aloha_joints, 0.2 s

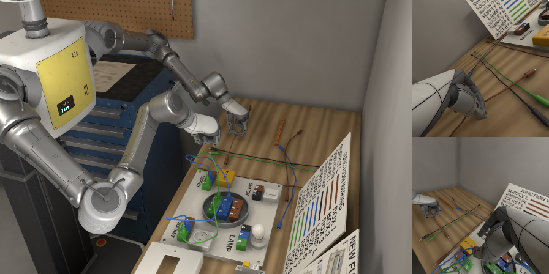R joints 54 23 -65 122 30 -79 82, 509 133 210, -14 33 -93, 92 38 0, 14, tips 15 30 134, 16 72 135, 7 47 80, -11 44 71. L joints -1 69 -30 113 31 -42 44, 516 460 31, 0 0 -100, -100 9 0, 0, tips 19 -46 123, 20 -57 124, 7 -48 68, -11 -46 60. Torso joints 801. Base. Camera 912 -895 966, -30 77 -56, 94 35 -3
[-0.011, 1.207, -0.531, 1.977, 0.543, -0.724, 0.760, 0.00, 0.019, -0.046, 0.123, 0.020, -0.057, 0.124, 0.007, -0.048, 0.068, -0.011, -0.046, 0.060, 0.941, 0.410, -1.137, 2.131, 0.528, -1.374, 1.432, 0.13, 0.015, 0.030, 0.134, 0.016, 0.072, 0.135, 0.007, 0.047, 0.080, -0.011, 0.044, 0.071, 0.801, 0.000, 0.000, 0.000]

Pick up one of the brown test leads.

[0.005, 1.335, -0.511, 2.067, 0.670, -0.688, 0.713, 0.00, 0.021, -0.062, 0.115, 0.022, -0.041, 0.115, 0.007, -0.048, 0.068, -0.011, -0.046, 0.060, 0.941, 0.409, -1.137, 2.131, 0.527, -1.374, 1.432, 0.13, 0.015, 0.029, 0.134, 0.016, 0.072, 0.135, 0.007, 0.047, 0.080, -0.011, 0.043, 0.071, 0.801, 0.000, 0.000, 0.000]
